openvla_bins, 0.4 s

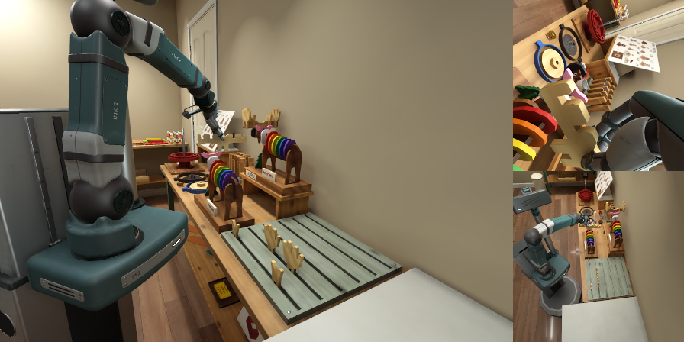R -142 -137 993, 46 82 36, -26 -26 93, 4, tips 15 37 125, 24 55 126, 6 57 125. Base. Camera 1254, 3 -96 -26

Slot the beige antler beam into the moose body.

128 128 128 128 127 128 0 128 128 128 128 128 128 128 128 128 128 128 163
